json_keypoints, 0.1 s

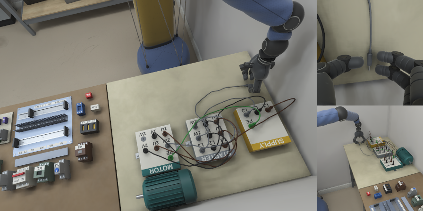R 884 193 33, 0 1 -100, -95 32 0, 23, tips 0 -24 159, 15 22 160, -15 21 160. Camera 1202 -289 846, -40 4 -92, 31 95 -9
{"arm": {"points": [883.5, 191.1, 153.0, 904.1, 185.8, 33.0, 863.6, 199.4, 33.0], "thumb": [0.0, -23.7, 159.0], "index": [15.2, 21.7, 160.0], "middle": [-15.2, 21.4, 159.7]}}

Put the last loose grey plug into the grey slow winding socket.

{"arm": {"points": [883.7, 190.5, 148.8, 904.4, 185.1, 28.7, 863.8, 198.7, 28.8], "thumb": [0.0, -23.7, 158.0], "index": [15.2, 22.0, 160.5], "middle": [-15.2, 21.8, 159.6]}}
